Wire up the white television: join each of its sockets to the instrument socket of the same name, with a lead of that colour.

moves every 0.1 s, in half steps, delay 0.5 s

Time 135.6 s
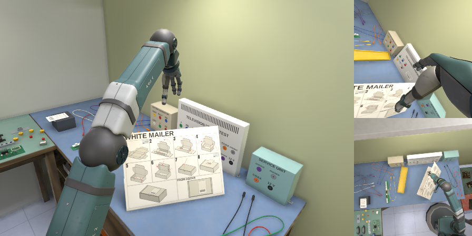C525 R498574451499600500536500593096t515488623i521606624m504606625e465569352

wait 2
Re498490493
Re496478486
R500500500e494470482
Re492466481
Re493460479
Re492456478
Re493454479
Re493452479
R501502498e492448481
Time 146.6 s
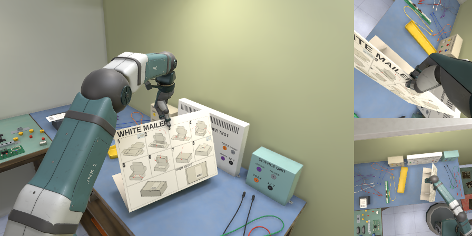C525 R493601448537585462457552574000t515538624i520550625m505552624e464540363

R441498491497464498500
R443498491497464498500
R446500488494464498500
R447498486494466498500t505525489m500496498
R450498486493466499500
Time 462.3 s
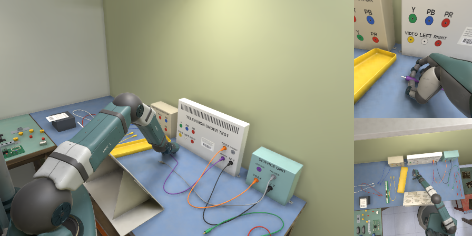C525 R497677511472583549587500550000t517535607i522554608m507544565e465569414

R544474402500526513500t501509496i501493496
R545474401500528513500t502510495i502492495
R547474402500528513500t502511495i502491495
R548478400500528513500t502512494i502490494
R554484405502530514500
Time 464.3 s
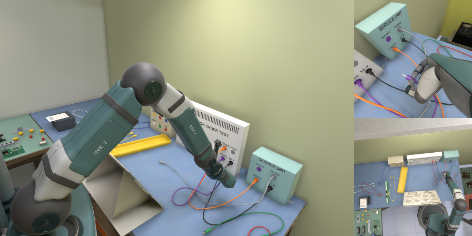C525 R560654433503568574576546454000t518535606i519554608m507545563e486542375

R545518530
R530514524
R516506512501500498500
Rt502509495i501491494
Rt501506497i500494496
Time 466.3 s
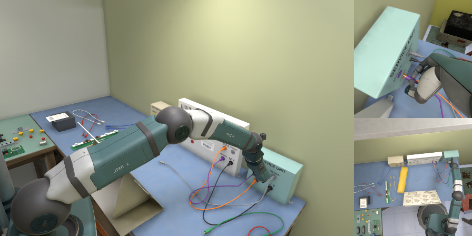C525 R591655444497573568559556442000t519535606i519554608m507545563e502570382

R503508502
R503504502
R503498502499500502500t502509495i501491494
R505494504498498503500t502511495i501490494
R505492504496498505500t502512494i501489493
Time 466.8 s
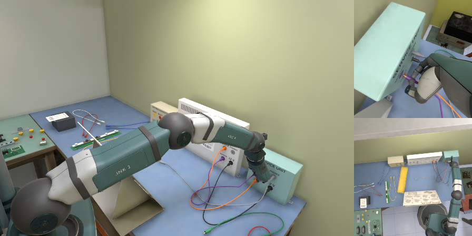C525 R592657445496574567559556442000t519535606i519554608m507545563e503573382

R505490504495500506500
R503492502495500509500
R502492501497500508500
R502494501498500503500
hold
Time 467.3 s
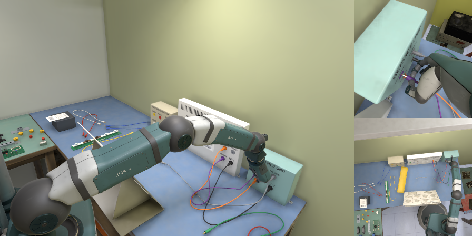C525 R593657446494574566558557442000t518535607i521554608m507545563e503576383

hold
Rt502508496i502492495
Rt502510495i502491494
Rt502509496i502492495
Rt502510495i502491494
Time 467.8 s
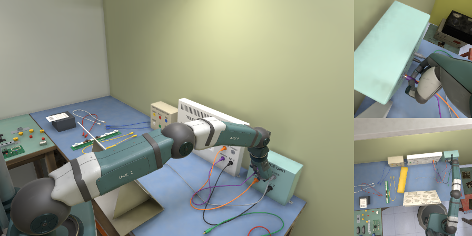C525 R593655446490576564556558440000t518535606i519554608m507545563e504581384

Rt502513493i502488492
R503498502t502517490i501483488
R506496505i500482487
R509498507t503518489
R508500509t504518489
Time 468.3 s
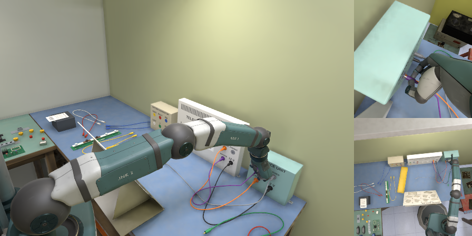C525 R593655446490576564556558440000t518535607i520554609m507545563e504581383

R508500509500498500500
R508502509
hold
hold
hold
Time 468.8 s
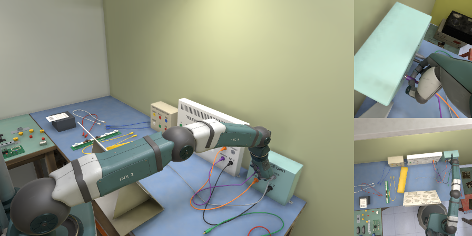C525 R594655447490576564556558440000t517536606i519554609m507545563e505586384

R503502502t503510495i502491494
R503502500t501500500i500499500
Rt500498500i499502500
R501502498t500496500i499504500
R495498491499502502500t499491500i498513499m500499503
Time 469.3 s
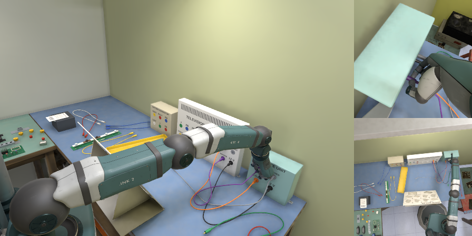C525 R595655448489576564556558440000t517536606i519554609m507545563e505590384

R488492480t500490501i499514499m500499506
R485486470500504500500t501495500i499513498
R487484464t501501500i499509499m500500506
R490486467m499500506
R491486470499502502500
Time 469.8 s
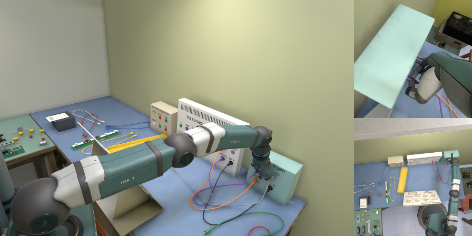C525 R595654447490576564556557440004t517532606i518556608m507545563e505586384

R495490478
R498498493i500499501m500500501
R499502502500500500500i500496501
Ri500495501
hold
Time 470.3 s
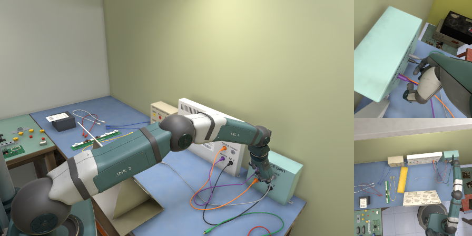C525 R591651441491576564555558439015t517527607i517570607m506543572e503571380

R500496497i500498500
R493482487500502500500
R481464475
R470456476498498499500
R462460487498490499500
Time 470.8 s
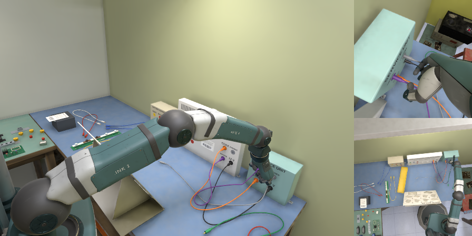C525 R591650439491576564554558439013t517527607i517568608m506543574e503570380

R454480507497480495500
R446500523496470492500
R444512532495466491500
R443516534495464491500
R443516534496464489500
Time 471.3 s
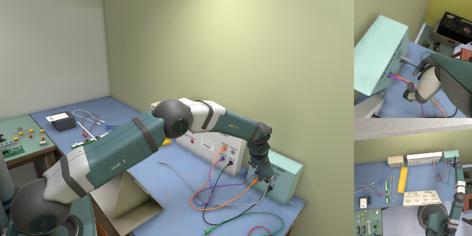C525 R586643435491576564555557439013t517528606i517567608m506543574e497557377

R444514535496466489500
R444514535496466489500
R444516535495466491500
R444514535495464491500
R444514535496464489500
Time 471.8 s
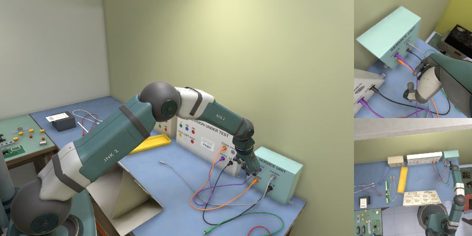C525 R571644442480580556575550457013t517528606i517567608m506543574e490549379

R444514535497466488500
R443514534496466489500
R444514535496466489500
R444516535496466489500
R444516535497466488500
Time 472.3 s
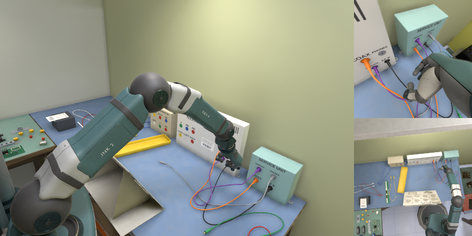C525 R555648450471585544590540482013t517528606i517567608m506543574e484546383

R446514533497466488500
R446514533496466486500
R444514535496466486500
R444516535496466486500
R444518535496466486500
